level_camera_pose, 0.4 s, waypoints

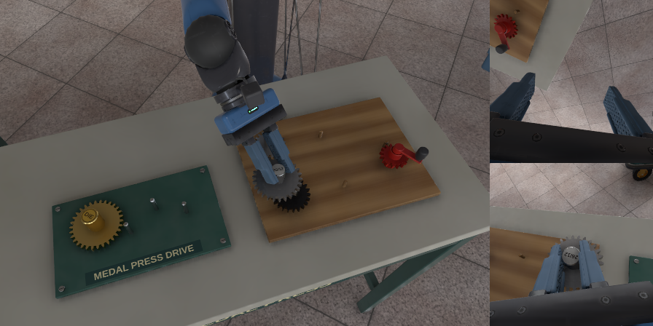R 48 514 306, 46 64 -62, -80 1 -59, 24. L 431 421 471, 4 99 -14, 83 5 56, 94. Camera 637, -1 85 53, 100 1 0
R512628326546564438420501441024 L608605368504599486583505556094

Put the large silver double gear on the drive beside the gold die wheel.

R475628318530563429408501462000
